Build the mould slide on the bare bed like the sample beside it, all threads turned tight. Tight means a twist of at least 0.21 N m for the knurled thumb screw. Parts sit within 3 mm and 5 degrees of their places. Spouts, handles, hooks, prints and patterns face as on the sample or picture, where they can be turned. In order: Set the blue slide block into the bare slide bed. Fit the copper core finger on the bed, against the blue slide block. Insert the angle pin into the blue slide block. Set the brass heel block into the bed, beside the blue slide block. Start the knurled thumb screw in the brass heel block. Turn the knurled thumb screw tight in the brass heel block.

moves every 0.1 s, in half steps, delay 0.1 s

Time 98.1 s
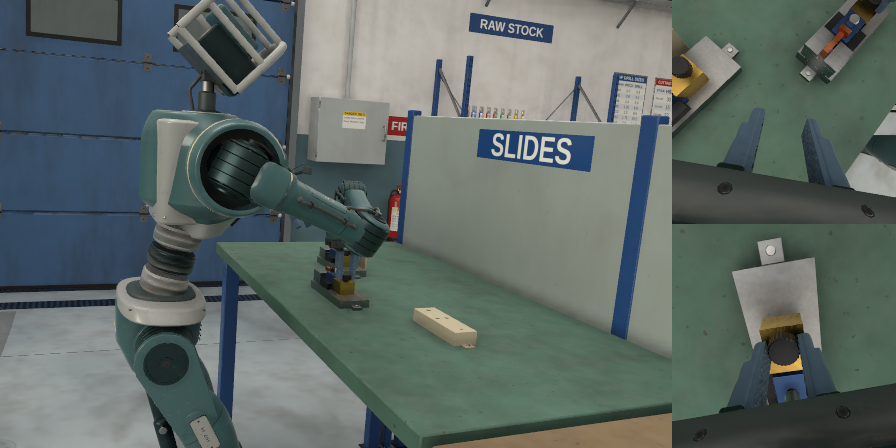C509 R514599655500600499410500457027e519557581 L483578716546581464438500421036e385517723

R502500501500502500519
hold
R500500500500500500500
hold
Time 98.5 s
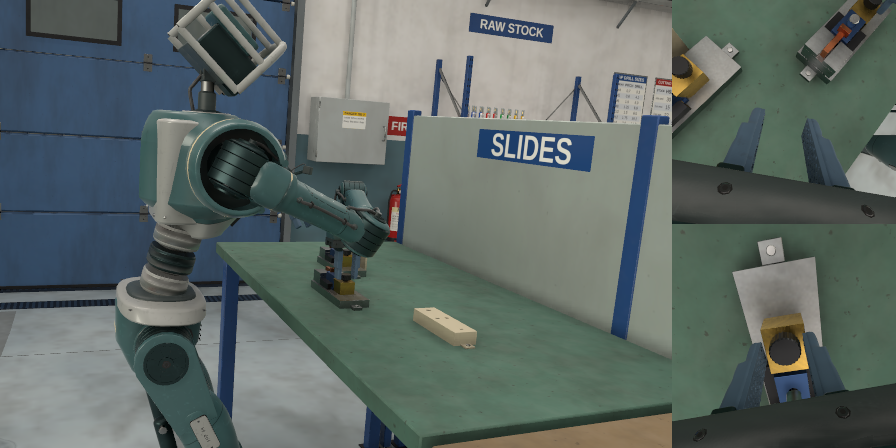C509 R514599655500600499410500457040e519556581 L483578716546581464438500421036e385517723

hold
hold
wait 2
R500484500
R500468500500500500534
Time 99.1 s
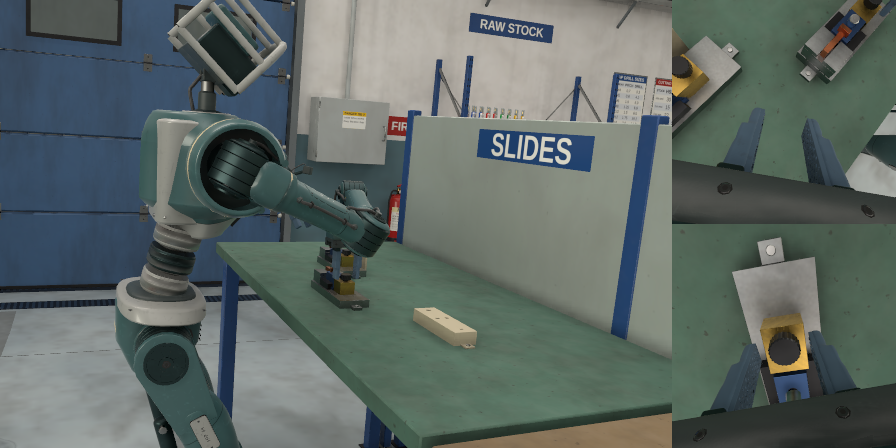C509 R514599655500600499410500457046e519556581 L483578716546581464438500421036e385517723

R497456497
R494452492
R492446482
R489440473e523464483
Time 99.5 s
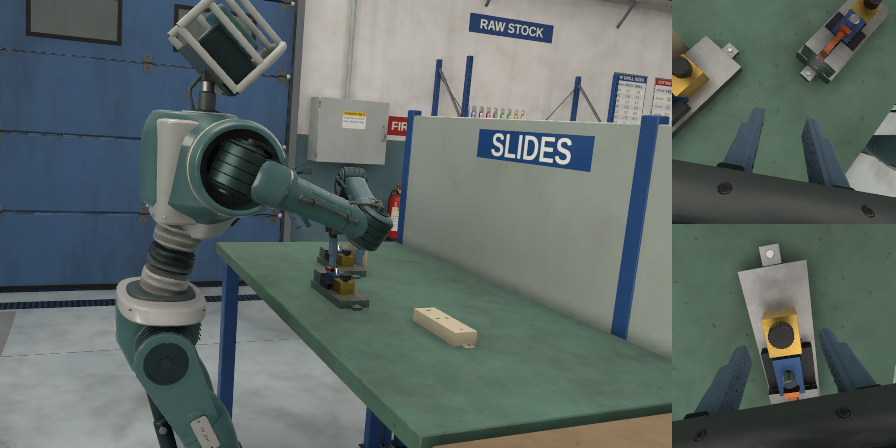C509 R513589654500600500410500457069e521553582 L483578716546581464438500421036e385517723

R486438469e531442479
R485442471e529438479
R488454479
R493468485e504494495
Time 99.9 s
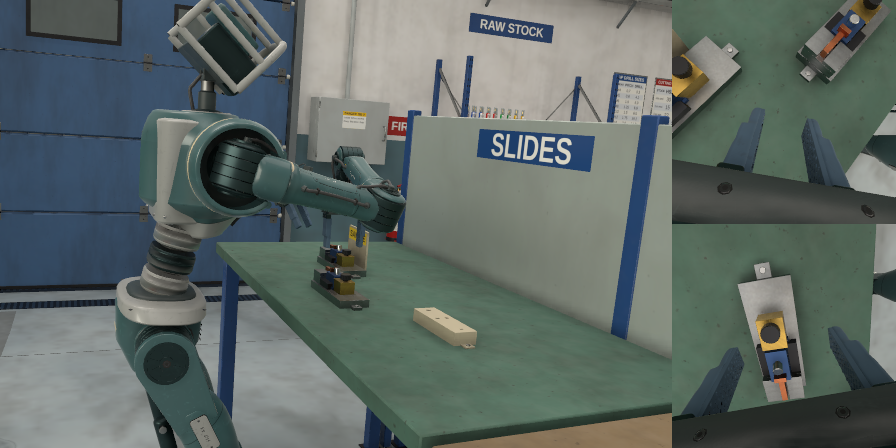C509 R510576647500600500410500457080e526543578 L483578716546581464438500421036e385516723

R496484492
hold
hold
hold
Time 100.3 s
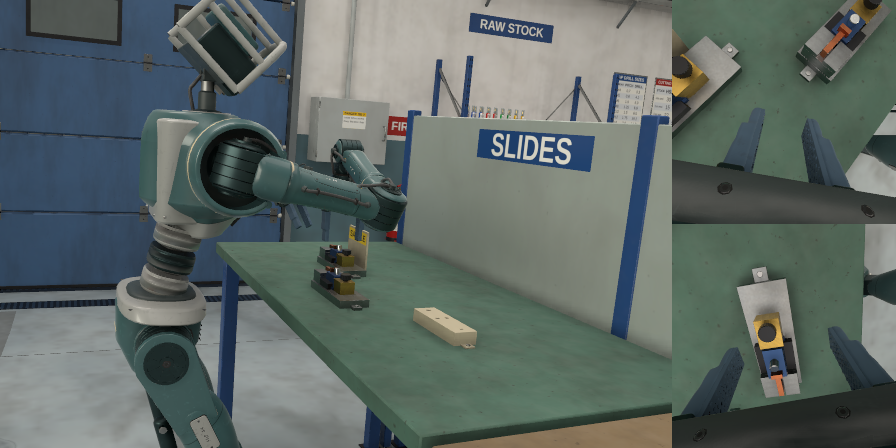C509 R510573646500600500410500457080e527542577 L483578716546581464438500421036e385517723

hold
hold
hold
hold
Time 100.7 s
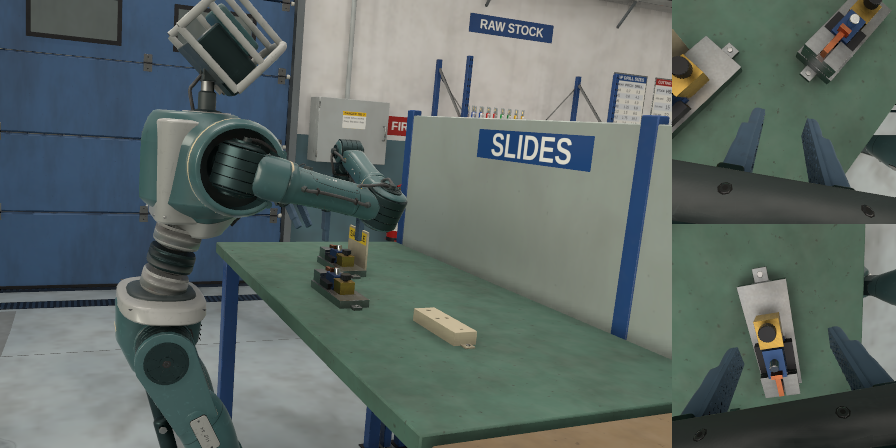C509 R510573646500600500410500457080e527542577 L483578716546581464438500421036e385517723

hold
hold
hold
hold
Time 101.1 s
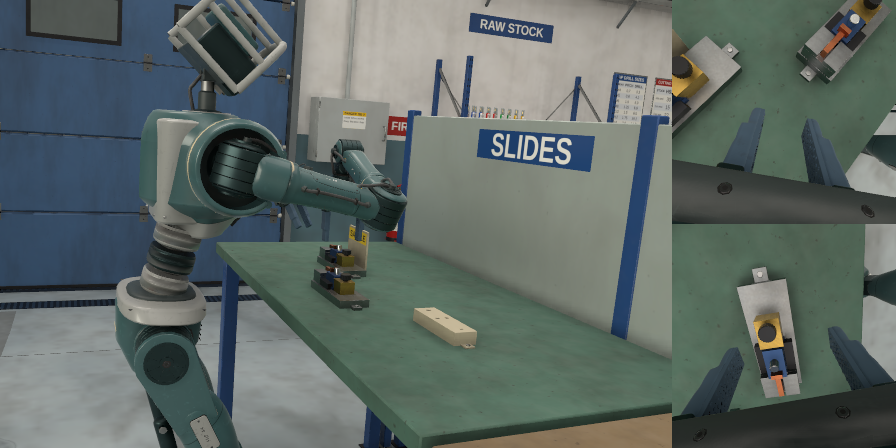C509 R510573646500600500410500457080e527542577 L483578716546581464438500421036e385517723

done
